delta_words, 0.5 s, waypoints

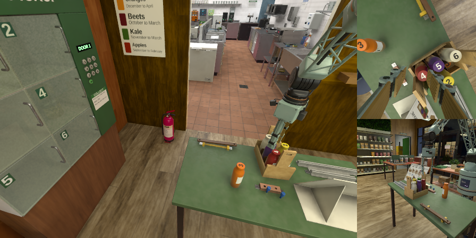R 499 567 608, 1 100 1, 77 -1 64, 58. Base. Camera 814, 0 57 82, 100 0 0

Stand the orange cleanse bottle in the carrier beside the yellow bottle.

R left 183 down 35 near 84 tipnear 1 cw 2 tipleft 1 B500500500
